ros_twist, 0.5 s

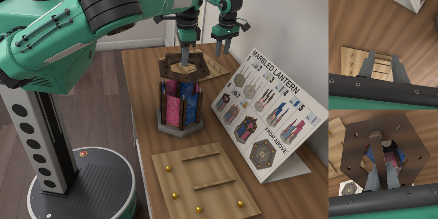R 517 10 284, -1 -1 -100, -27 96 -1, 14. L 652 275 195, -1 0 -100, -75 -66 1, 33. Base. Camera 599 -825 740, -14 77 -63, 98 18 1

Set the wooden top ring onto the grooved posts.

right_twist: {linear: {x: -0.006, y: 0.014, z: 0.000}, angular: {x: 0.01, y: 0.01, z: -0.02}}
right_gripper: {position: 0.000}
left_twist: {linear: {x: 0.000, y: -0.001, z: 0.000}, angular: {x: 0.00, y: 0.00, z: 0.00}}
left_gripper: {position: 0.033}
cmd_vel: {linear: {x: 0.000, y: 0.000}, angular: {z: 0.000}}
